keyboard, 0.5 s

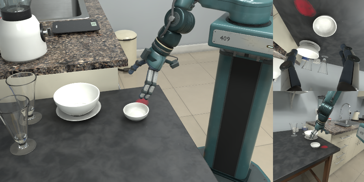R 3 436 780, -51 86 2, 34 22 -92, 105, tips 0 -60 122, 10 59 123, -10 59 123. Camera 565, 0 51 86, 100 0 0

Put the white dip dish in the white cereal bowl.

> d24 f31 k10 e14 l5
